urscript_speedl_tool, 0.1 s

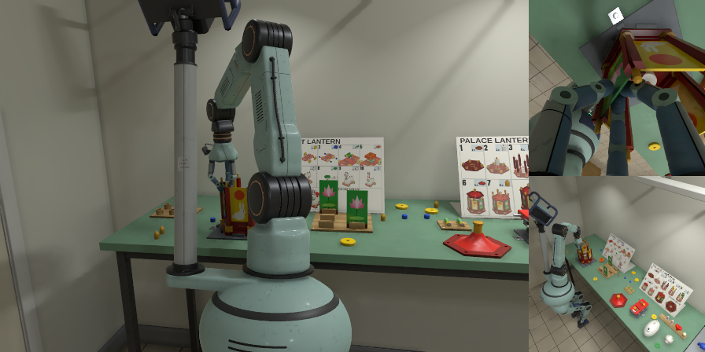R -142 318 1297, -1 100 -1, 95 1 30, 6, tips 0 -13 147, 8 6 146, -8 6 147. Base. Camera 1274, -1 21 98, 100 4 0

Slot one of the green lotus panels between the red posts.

speedl(in_tool([0.001, 0.004, -0.027, 0.00, 0.00, 0.00]), a=5)
rq_move(193)
set_thumb([0.000, -0.024, 0.003])
set_index([0.028, 0.017, 0.003])
set_middle([-0.029, 0.012, 0.003])
set_base([0.000, 0.000, 0.00])
